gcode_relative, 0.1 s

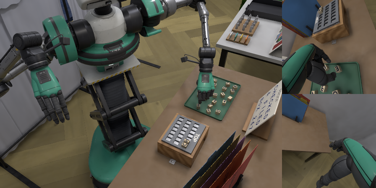R 351 -301 366, 1 0 -100, 100 0 1, 96, tips 15 -12 123, 21 106 124, 4 106 125, -13 107 122, -28 104 102. L 345 310 71, -3 2 -100, -81 58 4, 17, tips 15 -24 124, 15 -69 126, 6 -43 74, -10 -40 66, -21 -39 59. Base. Camera 983 -316 954, -64 31 -70, 48 88 -5

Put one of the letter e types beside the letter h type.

T2 G91 G1 X-0.1 Y0.3 Z-5.4 A-0.4 B-0.5 C-0.8 S17.5
